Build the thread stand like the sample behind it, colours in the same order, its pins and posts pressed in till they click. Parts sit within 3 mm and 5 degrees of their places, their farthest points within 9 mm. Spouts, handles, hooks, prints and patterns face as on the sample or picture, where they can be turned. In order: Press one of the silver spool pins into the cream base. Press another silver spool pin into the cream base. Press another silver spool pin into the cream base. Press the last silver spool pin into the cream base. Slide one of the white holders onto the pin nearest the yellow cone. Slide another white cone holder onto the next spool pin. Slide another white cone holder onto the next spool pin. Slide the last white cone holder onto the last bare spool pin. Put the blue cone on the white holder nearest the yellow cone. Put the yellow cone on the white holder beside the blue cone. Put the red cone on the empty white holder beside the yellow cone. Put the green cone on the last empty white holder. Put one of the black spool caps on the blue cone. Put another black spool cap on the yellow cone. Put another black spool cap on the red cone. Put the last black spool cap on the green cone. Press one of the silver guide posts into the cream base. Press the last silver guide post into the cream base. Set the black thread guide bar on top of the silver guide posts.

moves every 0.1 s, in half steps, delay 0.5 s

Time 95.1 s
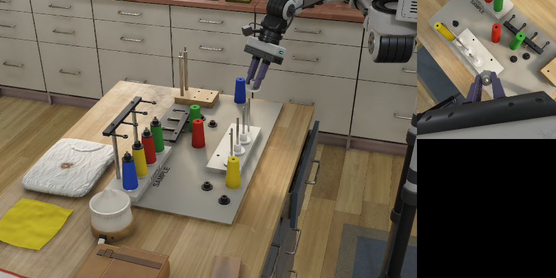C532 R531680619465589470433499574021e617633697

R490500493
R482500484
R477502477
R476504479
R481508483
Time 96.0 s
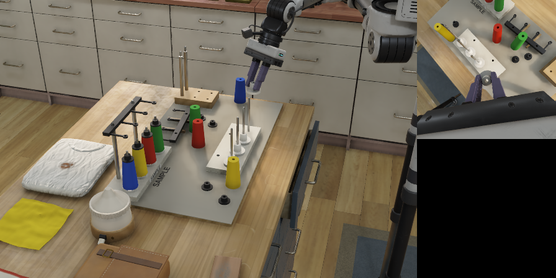C532 R529681616465589471434499575021e615632697

R501528498
R501542498
R502558501
R500570503
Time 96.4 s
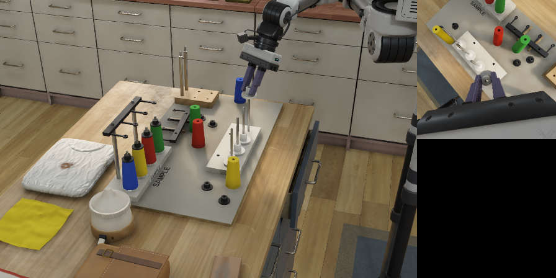C532 R527684614465589470434499575021e610632696

R500572500
R500568500
R502562501
R502546501
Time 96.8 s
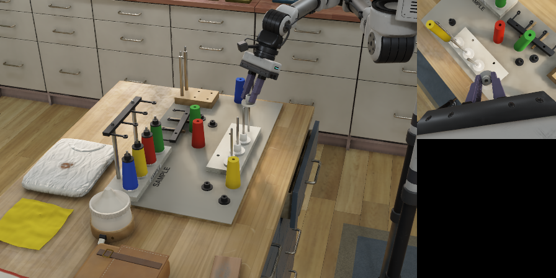C532 R527691614465589470434499575021e609635697

R500532500
R500522500
R500518500498500499516
hold
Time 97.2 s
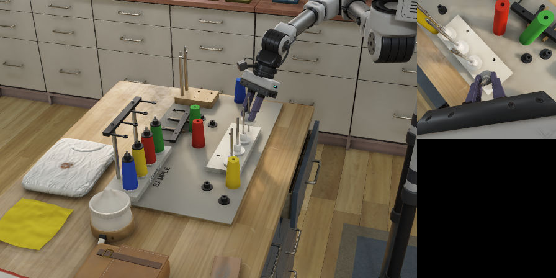C532 R527708614465589470434499575021e608644697

hold
hold
hold
hold
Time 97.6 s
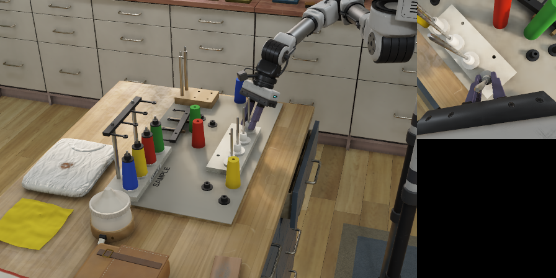C532 R527713614465589470434499575021e608647697

hold
hold
R500484500
R500464500
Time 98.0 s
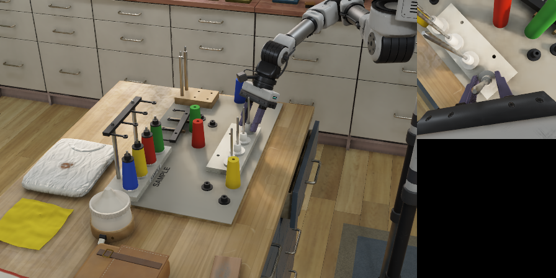C532 R527713614466589470434500575037e608648697

R499434502
R499410502
R498398506501504498500
R499402514501508498525
R498422536502520497500
R493444558502530497500
